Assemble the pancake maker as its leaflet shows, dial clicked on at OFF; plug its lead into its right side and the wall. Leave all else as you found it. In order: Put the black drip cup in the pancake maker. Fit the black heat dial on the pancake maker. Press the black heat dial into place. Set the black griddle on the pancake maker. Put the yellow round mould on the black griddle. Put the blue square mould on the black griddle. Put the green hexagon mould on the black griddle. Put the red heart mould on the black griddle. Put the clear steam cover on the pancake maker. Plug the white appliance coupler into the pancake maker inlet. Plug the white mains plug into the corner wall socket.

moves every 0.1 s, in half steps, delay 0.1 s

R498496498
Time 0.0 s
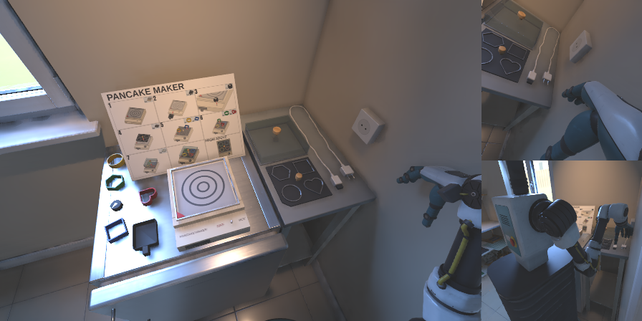C550 R604620320500600500500500600096t515488623i521606624m504606625r487607622l472604602e592633249

B500501500
B500505501
B499511502
R492496499 B498517504
R490496498 B498522505
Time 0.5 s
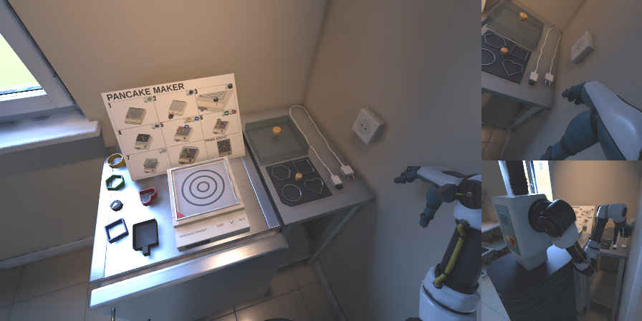C550 R600620320499600500499500600096t515488623i521606624m504606625r487607622l472604602e587633249

B498527505
B497531506
B496536508
B496541509
B496545509
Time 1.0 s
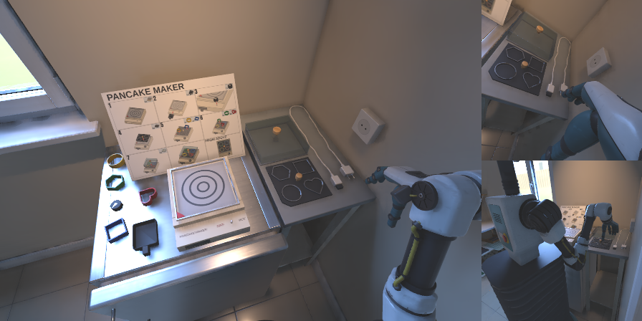C550 R581620319500600500497500600096t515488623i521606624m504606625r487607622l472604602e573633249

B496549510
B495552511
B495555512
B494558512
B494561512
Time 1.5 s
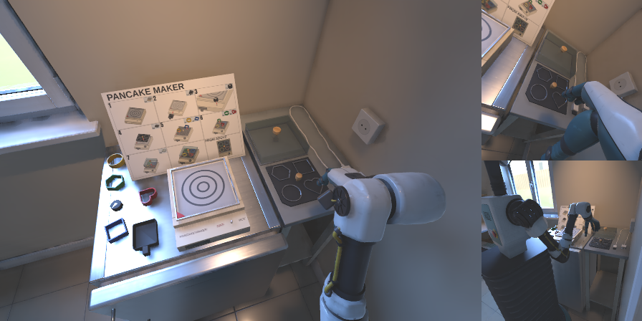C550 R544620317500600500492500600096t515488623i521606624m504606625r487607622l472604602e537633246

B494563513
B494565514
B494565514
B494566513
B493567514
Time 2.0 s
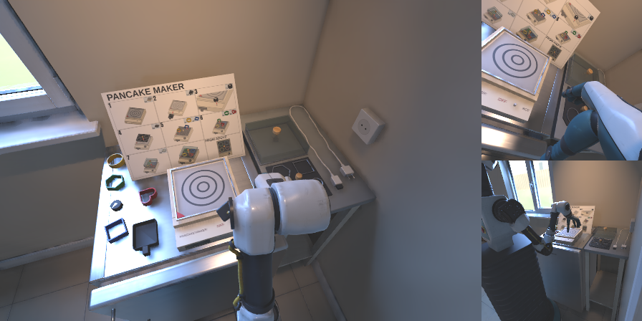C550 R507620313500600500487500599096t515488623i521606624m504606625r487607622l472604602e507633243

B493566514
B494565513
B494564513
B493563513
B494561513
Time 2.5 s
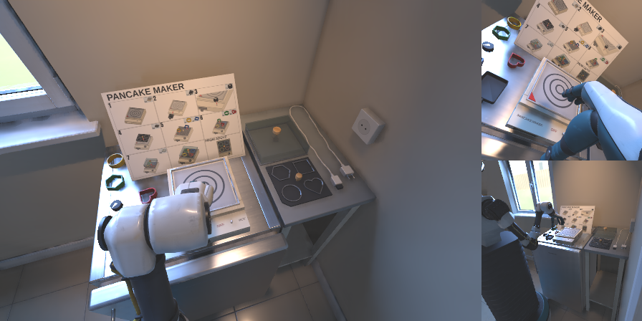C550 R462620306500600500482500598096t515488623i521606624m504606625r487607622l472604602e463633235

B494559512
B495556512
B495552511
B495548510
B496544509
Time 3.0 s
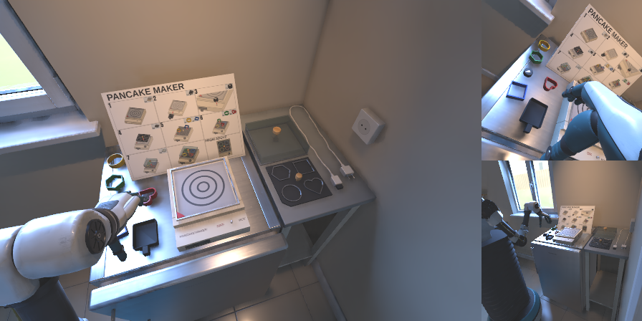C550 R431620300500600500478500598096t515488623i521606624m504606625r487607622l472604602e437633229

B496541509
B497537508
B497532506
B498526505
B498521505
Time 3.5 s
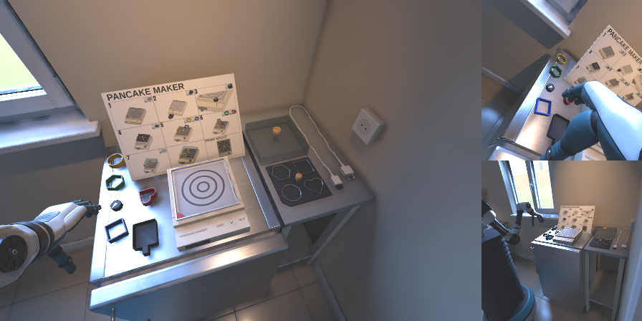C550 R408620294500600500475500597096t515488623i521606624m504606625r487607622l472604602e416633223

B498516504
B499511502
B500506501
hold
hold
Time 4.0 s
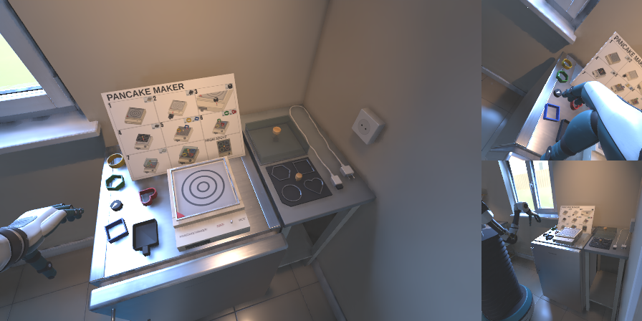C550 R400620292500600500474500597096t515488623i521606624m504606625r487607622l472604602e407633221

hold
hold
hold
hold
hold
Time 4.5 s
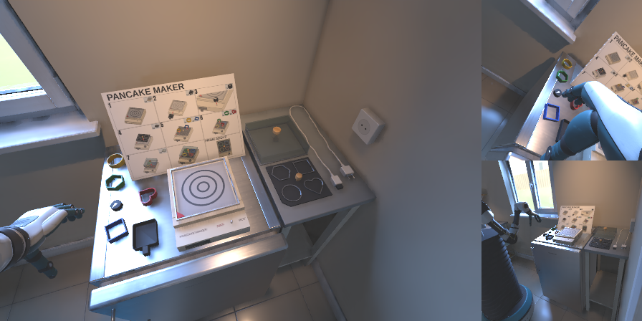C550 R401620292500600500474500597096t515488623i521606624m504606625r487607622l472604602e407633221

hold
hold
Rm500498500
Ri498500500m500481499r500489501l500498501
Ri496500500m500456485r500458494l502476507
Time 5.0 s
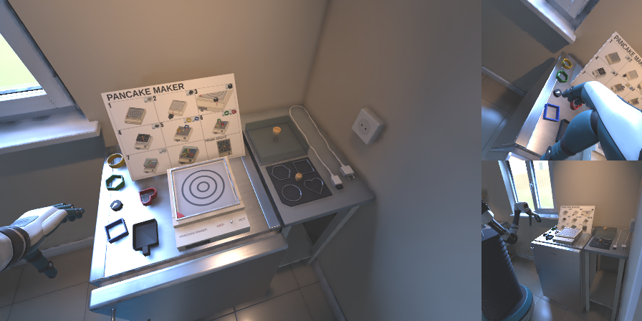C550 R401620292500600500474500597096t515488623i521606624m504604625r487606622l472604602e407633221

Ri495500500m502446462r502437467l506446496
Rm502461457r503451448l507440468
Ri498500500m502484470r502479458l505463455
Rl501490466
Rm500499494
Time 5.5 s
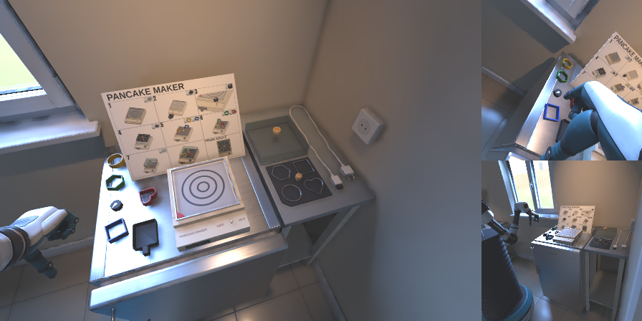C550 R401620292500600500474500597072t515488623i515605624m506544579r490540571l479538566e407633221

Rt500501500i500499500m500500496r500501495l500501494
R500500498500504500500t500512501i500489501m500500497
R506506499500512502500t500515501i500487501
R514512502500522502500t500514501i500485501r500500499
R522518504499530504500t500513500i500486500
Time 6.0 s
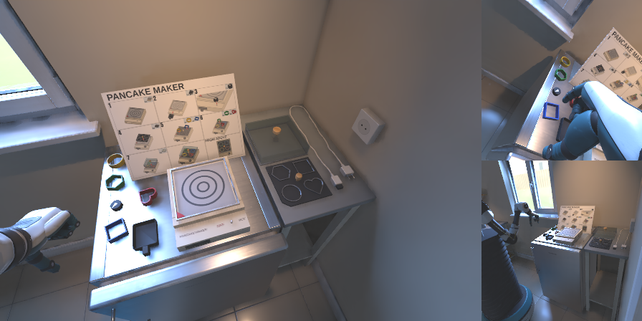C550 R402621292499600500480500598053t515501624i515593625m506544574r490540566l478539560e407633220

R524522504501536504500t500514500i500487500
R526524503501540504500t500513500i500488500
R526524503501540504500t500511500i500488500
R528524505501540504500t500509500i500495500
R528526505501540504500t500502500i500496500
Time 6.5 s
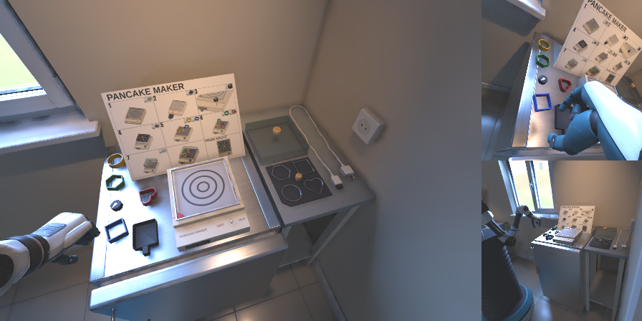C550 R408627294495600501512500599024t515519625i516573625m506544574r490540566l478539560e409636215

R528526505501540504500t500502500
R528528505501540504500t500503499i500495499
R528526505501540504500t501514497i501486497m500500497r500500498l501501498
R528526505503540505500t500505499i500495499m500500499r500500499l501500500
R526526503503540505500t501510498i501491498m500500498r500500498l500501498
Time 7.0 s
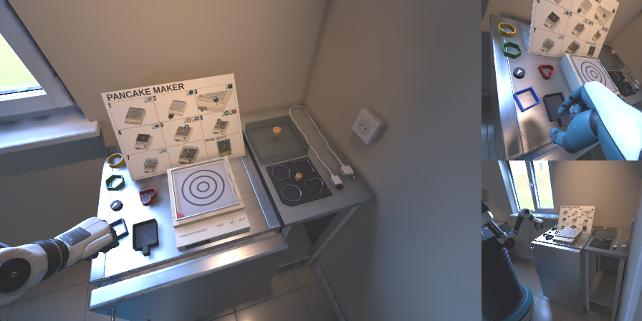C550 R416635296491599504546500589009t516529623i516563624m506544573r490540565l479539559e412638211

R526528505503540505500t499493502i499508502m500500502r500500501l500500501
R525528506504540503500
R527528507504540503500
R527528507504540503500
R527528507504540503500
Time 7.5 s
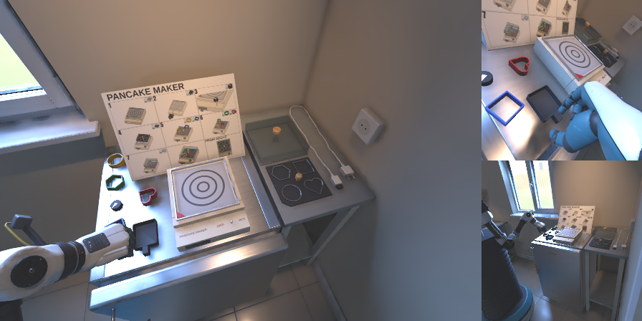C550 R424644298490599512577501564018t515524625i515570626m506544574r490540566l479539560e415638209

R525528508506540501500
R523526508506538501500
R521526506504536501500
R517520505504530501500
R514514502504522501500
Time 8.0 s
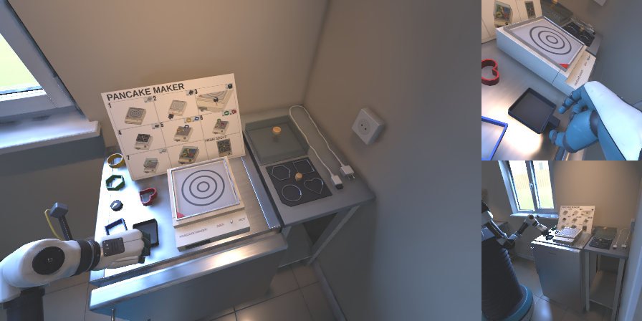C550 R430651301493598518592500538018t515524625i515570626m506544574r490540566l479539560e416638210

R508506501502512500500
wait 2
R498498498500500500500
hold
R498500498
R498512498
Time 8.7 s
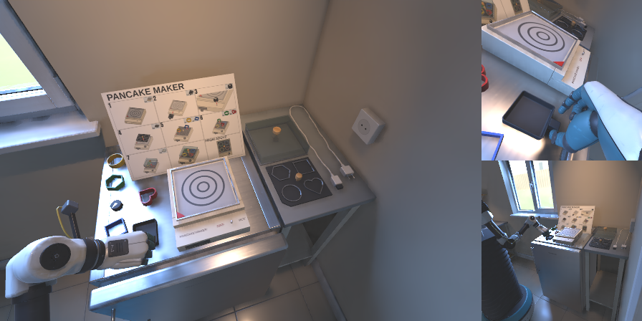C550 R431653301494598520595500531018t515524625i515570626m506544574r490540566l479539560e417638211

R501524496
R501532496
R500528498
R498516500
hold
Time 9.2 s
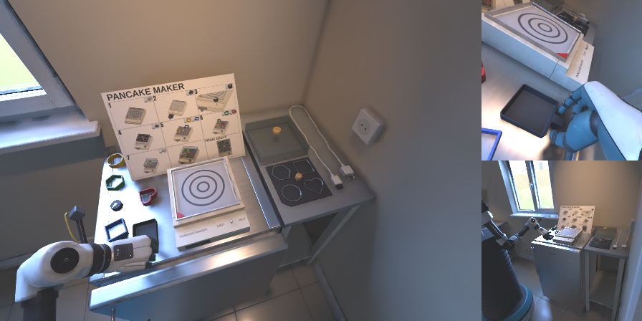C550 R432659301494598519595500531018t515524625i515570626m506544574r490540566l479539560e417639208

hold
R498496498
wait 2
R496494497
hold
R498494498
hold
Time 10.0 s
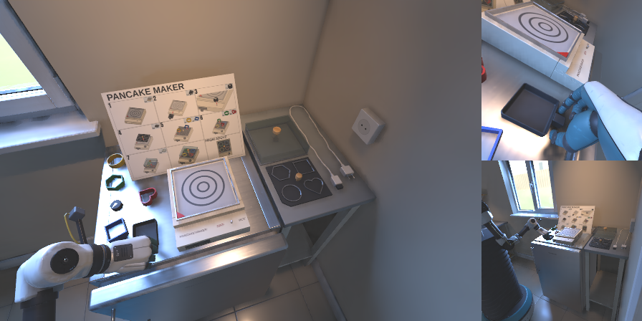C550 R432659301494598520595500531018t515524625i515570626m506544574r490540566l479539560e417639208

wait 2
Rt501507500i500495500
hold
Rt500507500i500494500
Rt500505500i500494500
Rt499505500i500494500
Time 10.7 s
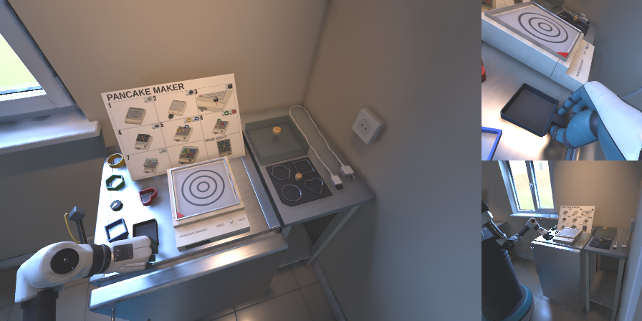C550 R432659301494598519595500531007t515532625i515563626m506544574r490540566l479539560e417639208

Rt500505500i501494500
Rt500503499i500496499
Rt501508497i501491497m500500498r500500499l500500499
Rt501513495i502487495m500500497r500500497l500500497
Rt501515495i502486495m500500497l501500497
R498492498t501516495i502486495m500500497r500500497
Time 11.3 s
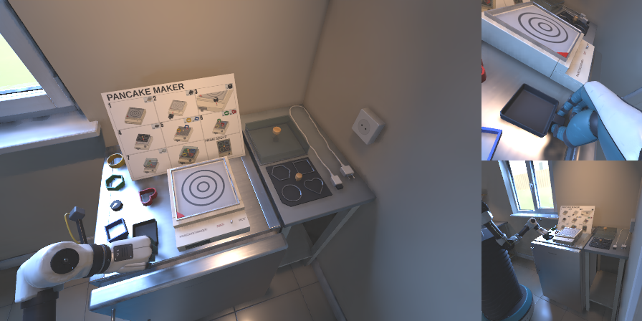C550 R432659301494598519595500531003t515534624i516559625m506544572r490540564l478539558e417639208

R498484498m500500497r500500497l501501498
R501472496t502515495m500500497l501500498
R505460495498498500500m500500497r500500497l500500498
R521448485496494499500m500500497l500500498
R543442473492490499500m500500497r500501497l500500498
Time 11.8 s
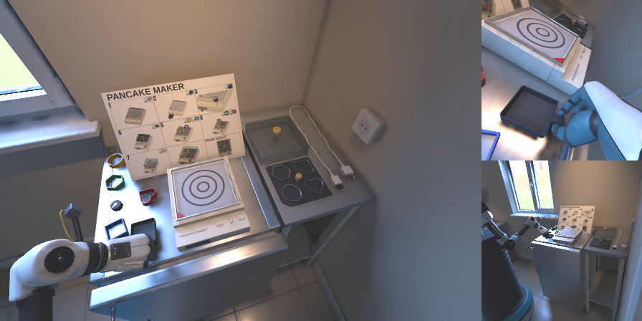C550 R433653300493598519595500532003t515534624i516559625m506544568r490540560l479540554e418639209

R562444458489486496500
R570450447485484493500m500500497r500501498l500501498
R577460441487488492500
R582472439495494493500
R583482444497500493500m500501499r499501499l500501499
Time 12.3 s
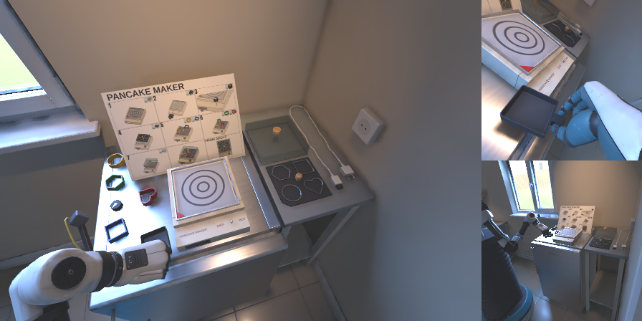C550 R453642287497600509591499542003t515534624i516559625m506544563r490541557l478541551e449634204

R581492453491504492500
R579506469487506492500
R571528490489506496500
R558542504492504501500
R543540510493502503500
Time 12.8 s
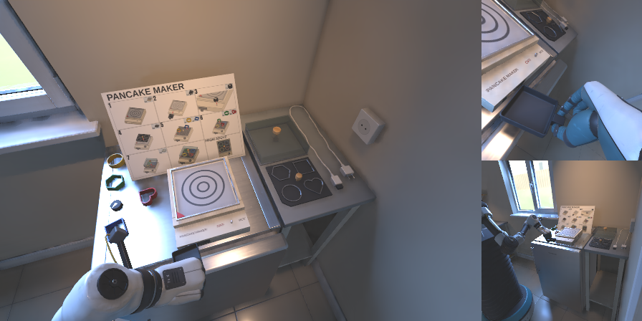C550 R472646280502600501592498539004t515534624i516559625m506545563r490542556l478542551e480613196

R527528507497500504500
R511514504
hold
hold
hold
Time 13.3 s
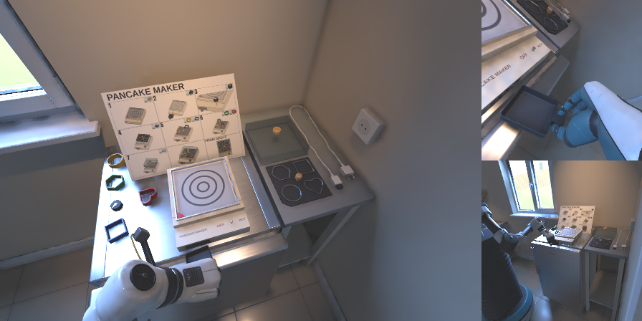C550 R476651281500600499592500539004t515534624i516559625m506545563r490542556l478541551e483610196

hold
hold
hold
R496498501
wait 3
R497500506500500498500
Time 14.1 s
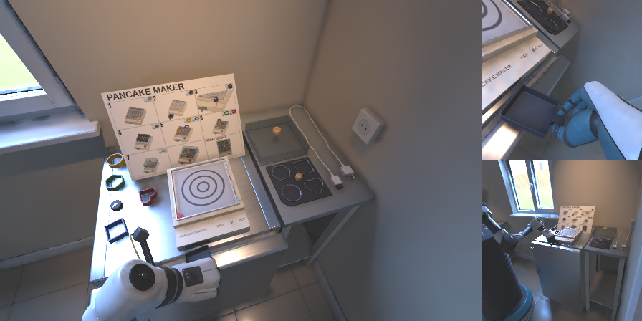C550 R476651281500600500592500539004t515534624i516559625m506545563r490542556l478542551e482611196

R497502508501502496500
R496500510
R494496511
R496494511
R498492512
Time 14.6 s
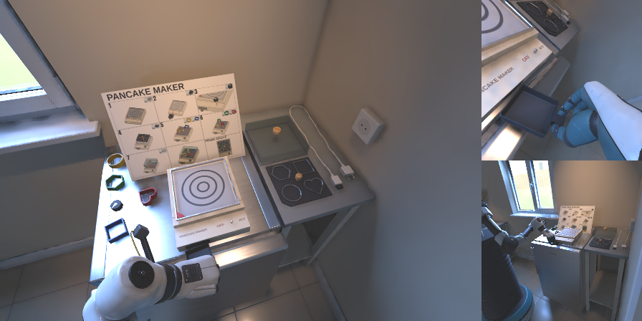C550 R476651283501600500593499538004t515534624i516559625m506545563r490542556l478542551e477616197

R502490511
R502490511502500498500
R496498511508504501500
R488506512513508504500
R488506508511508504500
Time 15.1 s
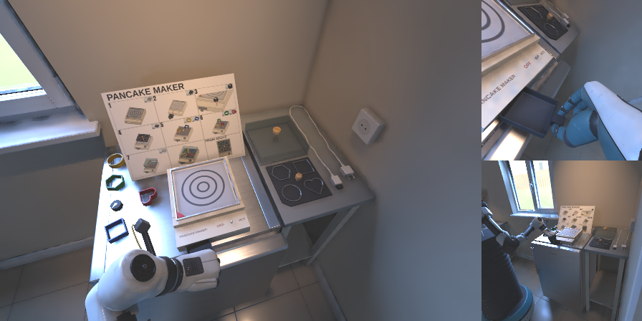C550 R476650286501600502593498537004t515534624i516559625m506545563r490542556l478542551e475618199

hold
hold
hold
R490508508511504504500
R482518519521508508500
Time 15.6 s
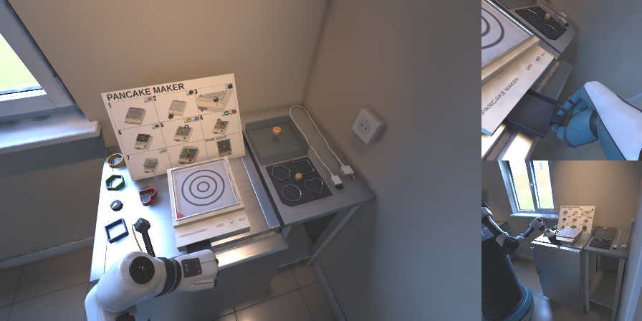C550 R475651287500600507594498533004t515534624i516559625m506545563r490542556l478541551e473619199

R478520535525508508500
R477516549521506506500
R476510555515502505500
R478506553
R485502540504500501500
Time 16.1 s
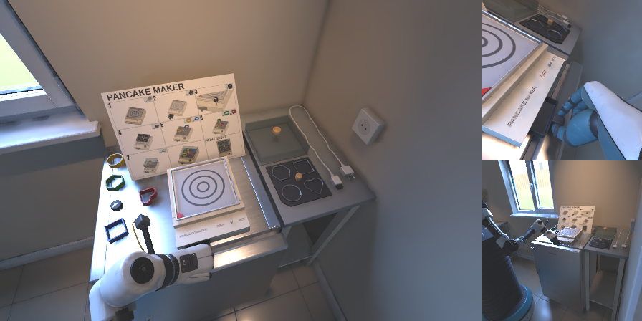C550 R470656297494597523596499528004t515534624i516559625m506545563r490542556l478542551e463627201

R490500525
hold
hold
R497496504
R497496504
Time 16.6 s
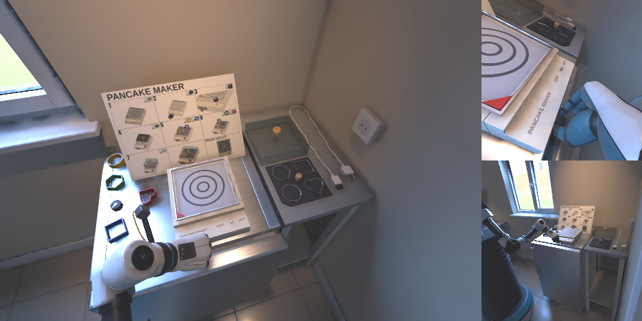C550 R468657303494597525596499528004t515534624i516560625m506545563r490542556l478541551e457629205

hold
Rt502507498i501493498
Rt501500500i500499500
R498494502t500498500i500502500
Rt500496500i499504500
Rt501492500i500508500m500500502r500499502l500499501
Ri500507500m500498506r501497503l501497503
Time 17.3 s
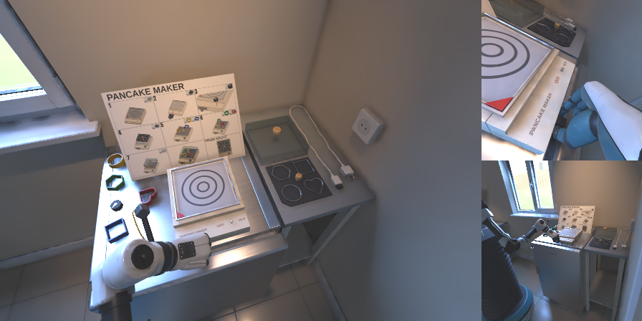C550 R468656303494597525596499528009t514530624i515563626m506545563r490542556l478541551e457629206

Rt501496500i500504500m500499504r500499506l501498505
Rm500499506r500500504
Rm500500505r500499503l500500502
Rm500500505r500500502l500500502
Rr500500502
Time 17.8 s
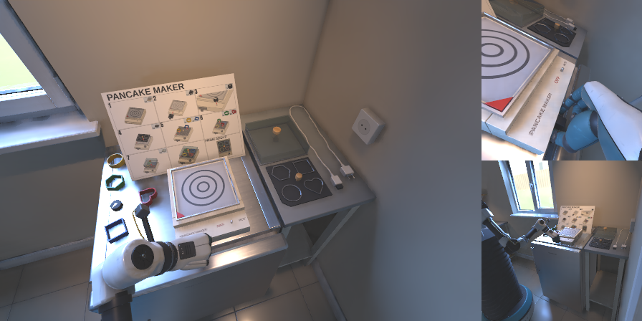C550 R468656303494597525596499528016t515525624i515569626m507543571r490539562l478539556e457629205

Rm500500502r500500502
R499486496r500500502l501500502
R501472492
R502452488r500501501
R503432482l500500501
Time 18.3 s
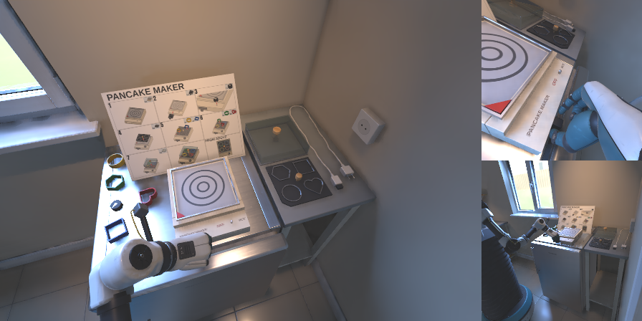C550 R468653302494597525596499528016t515525624i515569626m507543574r490540565l479539559e459628205

R503436482
R500464490
hold
hold
hold
